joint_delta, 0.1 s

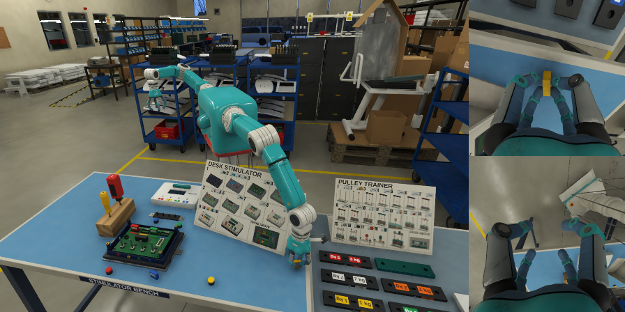R joints 94 92 -75 118 -67 94 129, 362 -361 323, -1 0 -100, -13 99 0, 61, tips 0 -37 123, 37 0 123, 0 37 123, -37 0 123. L joints 20 102 -123 63 21 42 10, -23 800 19, 0 0 -100, -45 89 1, 13, tips 0 13 121, 14 0 122, 0 -14 122, -14 0 122. Torso joints 557. Base. Camera 383 1369 800, -26 -85 -45, -95 31 -2

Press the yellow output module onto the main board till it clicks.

R499501500500500499498499t500500500i500500501m500500500r499500500 L541539502543434482535487t500473478i461500462m500539462r539500461 B500500500
